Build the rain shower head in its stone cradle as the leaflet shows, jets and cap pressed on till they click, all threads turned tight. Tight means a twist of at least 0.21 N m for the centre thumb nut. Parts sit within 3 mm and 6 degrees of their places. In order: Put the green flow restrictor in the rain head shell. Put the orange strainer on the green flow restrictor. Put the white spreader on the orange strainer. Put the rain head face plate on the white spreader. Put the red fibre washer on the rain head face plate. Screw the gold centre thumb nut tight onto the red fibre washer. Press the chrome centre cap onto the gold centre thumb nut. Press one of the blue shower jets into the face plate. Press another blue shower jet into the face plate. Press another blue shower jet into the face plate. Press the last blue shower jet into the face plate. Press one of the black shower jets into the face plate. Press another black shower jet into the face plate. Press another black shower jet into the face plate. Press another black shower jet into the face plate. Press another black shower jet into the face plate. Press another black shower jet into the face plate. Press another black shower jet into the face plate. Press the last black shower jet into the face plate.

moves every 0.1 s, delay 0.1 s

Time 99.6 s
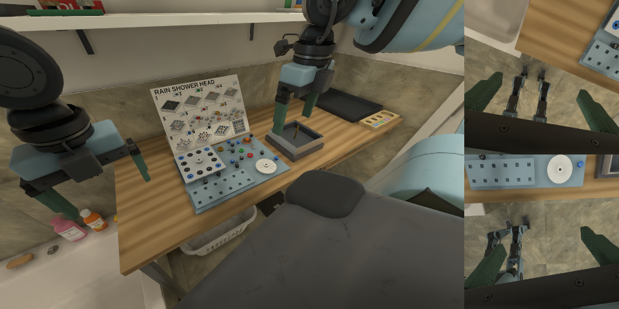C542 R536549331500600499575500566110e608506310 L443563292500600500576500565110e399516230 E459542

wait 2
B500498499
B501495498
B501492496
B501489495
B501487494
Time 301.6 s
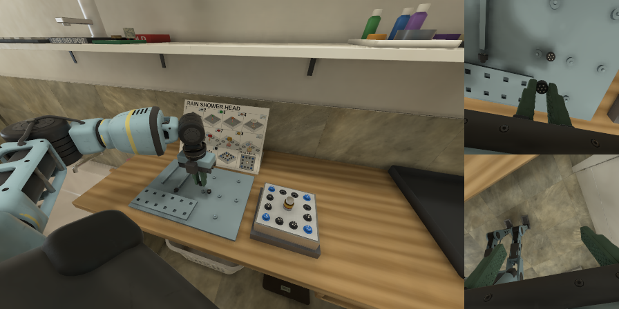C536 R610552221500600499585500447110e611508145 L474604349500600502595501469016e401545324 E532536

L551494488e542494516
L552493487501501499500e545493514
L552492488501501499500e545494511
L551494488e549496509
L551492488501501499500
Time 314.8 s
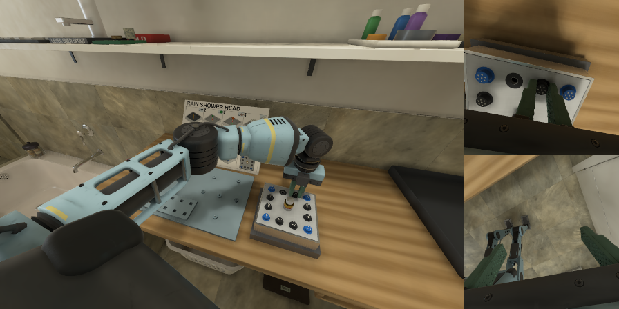C536 R610552221500600499585500447110e612508145 L554610342499600500594501467016e479549324 E532536

L500498500500500500510
hold
hold
hold
hold
hold
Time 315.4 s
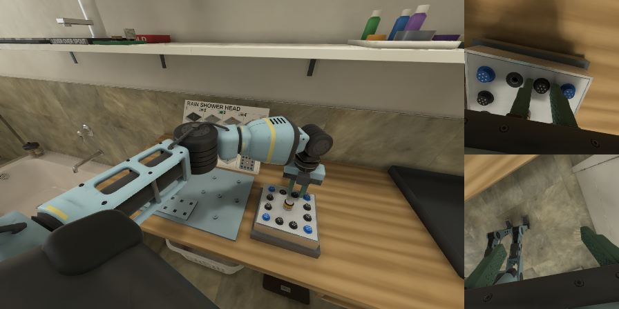C536 R610552222500600499585500447110e612508146 L554610342499600500594501467026e479549325 E532536

hold
L500494499e499493501
L498487500500500500503
L488481502499500500500
L477479504498500501500
L463488507495500502500
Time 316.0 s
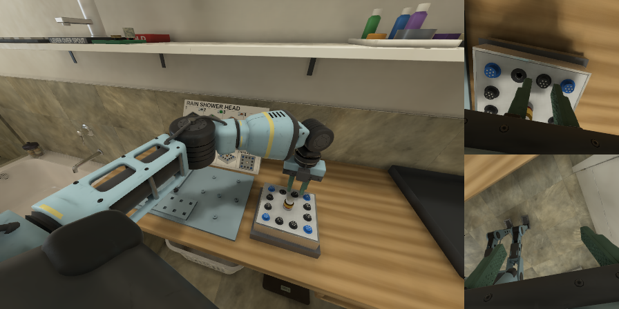C536 R610552221500600499585500447110e611508145 L551604342499600499594501467029e476545326 E532536

L452497509492500503500
L446504510490500503500e457503513
L446506509489500504500e457503509
L446507508489500504500e461505507
L447507508488500505500
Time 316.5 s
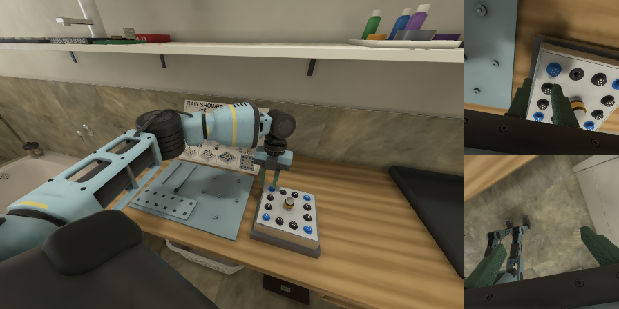C536 R610552222500600500585500447110e612509145 L527603346494599485594500467029e456545333 E532536

L447505509487500505500
L446506509487500505500
L446506508487500505500
L446505508487500505500
L447505509487500504500e476503498
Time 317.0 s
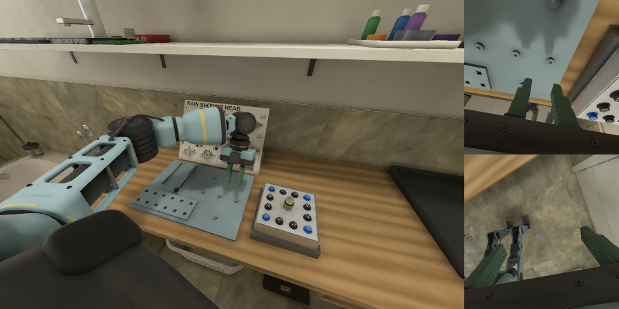C536 R610552221500600499585500447110e612509145 L497606351486592463594500467029e438550334 E532536

L447505509487500505500
L447505509488500505500e483500498
L447506508489500504500e484497498
L447505509490500504500e487493498
L447505510491501504500e490495498
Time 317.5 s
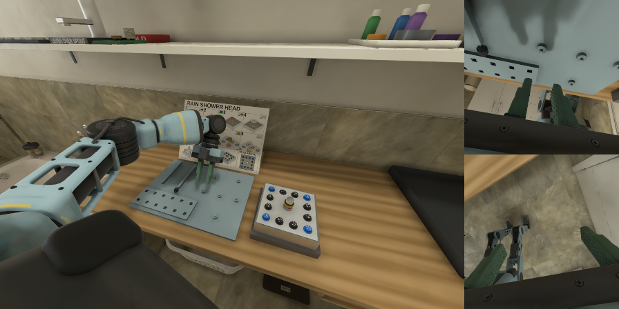C536 R610552221500600499585500447110e611508145 L469609355480579443594500467029e427550333 E532536

L450508510493501503500e492499499
L456512509495500502500e493504498
L469516506497500501500
L481518504
L492513502
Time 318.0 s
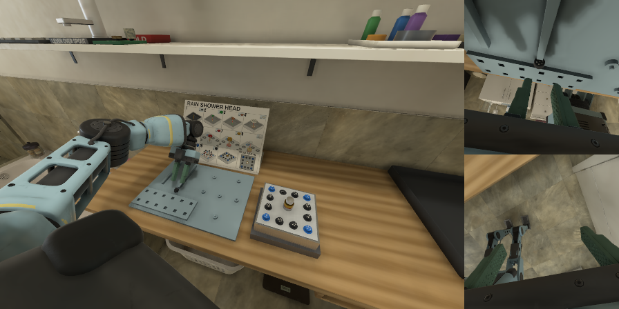C536 R610552222500600500585500447110e612508146 L444614360477571433594499467029e423551332 E532536

hold
hold
hold
hold
L500500500
L500502499500499500497
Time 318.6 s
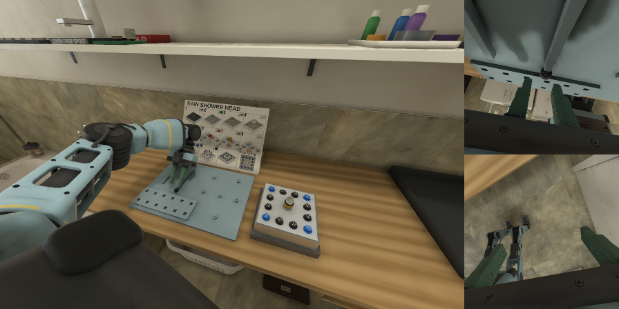C536 R610552222500600499585500447110e612508146 L442617360476571433594500466029e423553332 E532536

L500507497500498500500
L500511496500498500500
L500512496
L500510497
L501509497
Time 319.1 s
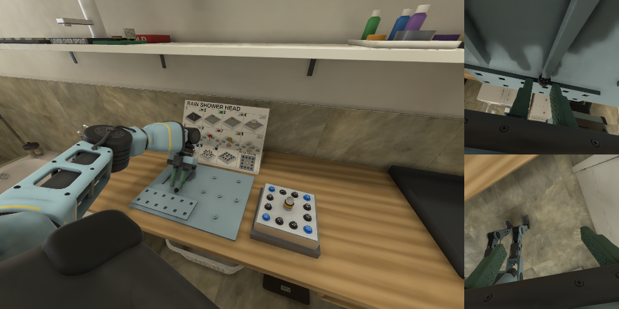C536 R610552222500600499585500447110e612508146 L442621359478571433595500468026e422555332 E532536

L500506498
L500503499
hold
L500500500500500500474
hold
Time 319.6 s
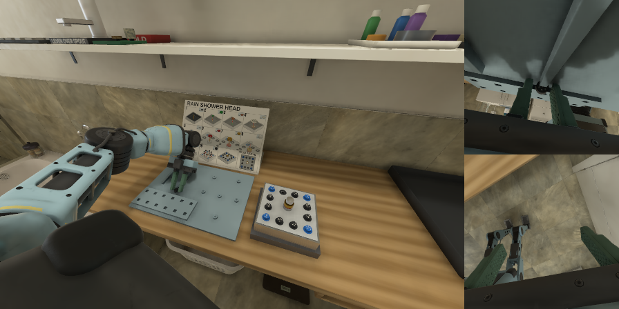C536 R610552222500600499585500447110e612508146 L442624358478571433595500468026e422556331 E532536

hold
hold
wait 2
L500490500
L500482500501500500500
L503485501507501497500
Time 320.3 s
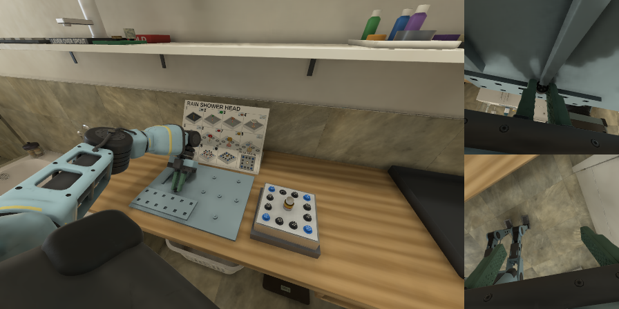C536 R610552222500600499585500447110e612508145 L442622358478571433595500468016e421555331 E532536

L505492503512502493500
L506495504514503491500e474485492
L507496504515503491500e474486491
L507497504516503492500
L506497503515503492500
